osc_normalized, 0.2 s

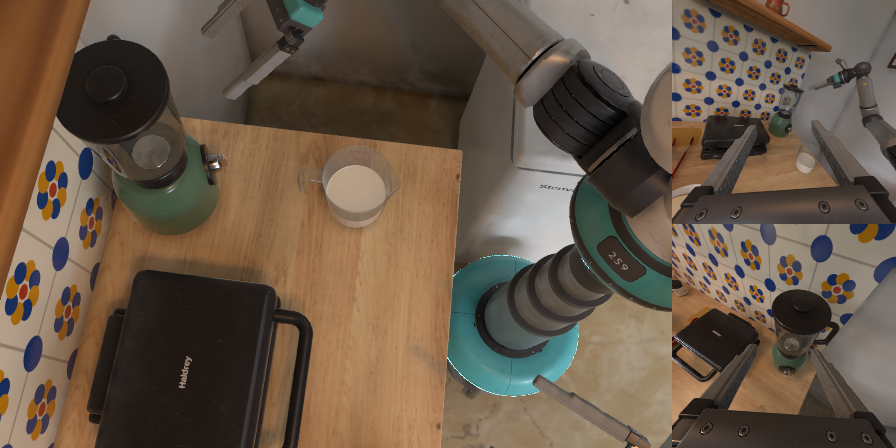R 364 -480 411, 73 -23 -64, -30 -96 0, 80. L 359 52 384, 31 -95 -7, -87 -31 39, 80. Camera 517 -57 1072, -19 -25 -95, -79 61 0

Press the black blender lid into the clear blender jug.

done
